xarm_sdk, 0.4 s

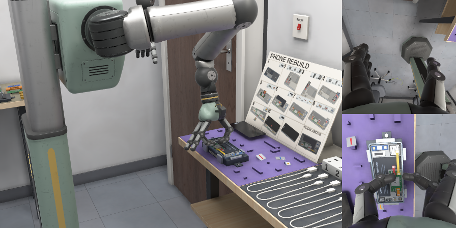R 416 -176 43, 0 -31 -95, -100 -2 1, 13, tips 0 -16 129, 23 102 130, 0 14 131, -23 102 129. L 379 349 254, 0 0 -100, 0 -100 0, 126, tips 0 76 145, 23 -74 147, 0 -74 147, -23 -74 147. Base. Camera -225 -1324 632, 36 87 -34, 92 -40 -4
right.set_servo_cartesian([415.9, -175.9, 42.7, 179.5, -18.3, -88.9])
right.set_gripper_position(85)
right.move_thumb(0.0, -15.9, 129.1)
right.move_index(23.0, 101.8, 129.8)
right.move_middle(0.0, 14.5, 130.9)
right.move_ring(-23.0, 102.5, 129.4)
left.set_servo_cartesian([379.5, 349.2, 254.5, 180.0, 0.1, 0.1])
left.set_gripper_position(850)
left.move_thumb(0.0, 75.7, 144.9)
left.move_index(23.0, -74.0, 146.6)
left.move_middle(0.0, -74.0, 146.6)
left.move_ring(-23.0, -74.0, 146.6)
base.move(0.0, 0.0, 0.0)

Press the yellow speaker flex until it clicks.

right.set_servo_cartesian([415.6, -183.6, 49.3, 179.2, -12.3, -61.9])
right.set_gripper_position(0)
right.move_thumb(0.0, -9.9, 129.1)
right.move_index(23.0, 102.5, 129.2)
right.move_middle(0.0, 6.7, 131.0)
right.move_ring(-23.0, 101.6, 129.9)
left.set_servo_cartesian([379.3, 349.5, 254.4, 180.1, 0.1, 0.1])
base.move(0.0, 0.1, 0.0)
